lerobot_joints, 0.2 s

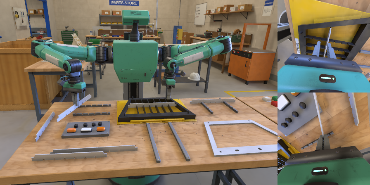R joints 116 66 -118 114 -83 82 -114, 513 -363 88, 0 -1 -100, -35 -94 1, 3. L joints 113 47 -115 133 96 -74 -9, 412 180 73, 0 -1 -100, 100 0 0, 24. Torso joints 586. Base. Camera 1516 -128 509, -93 10 -34, 11 99 1
{"right_j1.pos": 115.7, "right_j2.pos": 65.7, "right_j3.pos": -118.2, "right_j4.pos": 114.3, "right_j5.pos": -83.2, "right_j6.pos": 81.9, "right_j7.pos": -114.1, "right_grip.pos": 2, "left_j1.pos": 112.8, "left_j2.pos": 47.3, "left_j3.pos": -115.0, "left_j4.pos": 133.1, "left_j5.pos": 95.9, "left_j6.pos": -73.5, "left_j7.pos": -8.5, "left_grip.pos": 22, "t1.pos": 585.9, "forward.pos": 0.0, "left.pos": 0.0, "turn_left.pos": 0.0}

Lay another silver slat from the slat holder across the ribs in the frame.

{"right_j1.pos": 114.8, "right_j2.pos": 59.8, "right_j3.pos": -117.5, "right_j4.pos": 116.6, "right_j5.pos": -82.0, "right_j6.pos": 79.7, "right_j7.pos": -98.0, "right_grip.pos": 0, "left_j1.pos": 114.6, "left_j2.pos": 56.6, "left_j3.pos": -117.3, "left_j4.pos": 135.4, "left_j5.pos": 94.8, "left_j6.pos": -75.9, "left_j7.pos": -15.0, "left_grip.pos": 22, "t1.pos": 586.3, "forward.pos": -0.1, "left.pos": 0.0, "turn_left.pos": 0.0}
